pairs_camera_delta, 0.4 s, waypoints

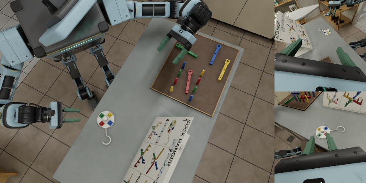R -280 111 967, 85 7 53, 17 90 -39, 35. L 130 -159 890, -61 76 23, -47 -58 67, 110. Base. Camera 1058, -4 -39 -92

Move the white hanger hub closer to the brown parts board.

R: position x=+73 y=+22 z=+76 rotation rx=+0.1 ry=-0.3 rz=+5.6 | L: position x=+0 y=+0 z=+0 | base forward=+0 left=+0 turn_left=+0.0
